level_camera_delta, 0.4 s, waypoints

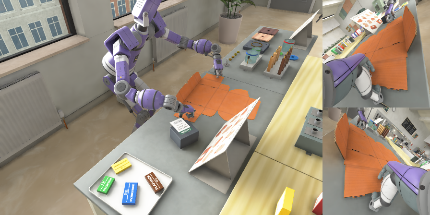R 129 925 1044, 10 99 5, 90 -12 42, 27, tips 15 18 107, 16 76 108, 6 44 74, -10 40 66. L 401 925 1526, 1 99 -12, -9 12 99, 28, tips 14 -17 107, 16 -75 107, 6 -44 74, -10 -40 66. Base. Camera 925, -2 62 78, 100 3 0

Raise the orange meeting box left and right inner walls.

R505473509501500500498t503502500i500500500m500500500r499500500 L497472493499500500498t503497500i500500500m500501500r500500500 B500500500
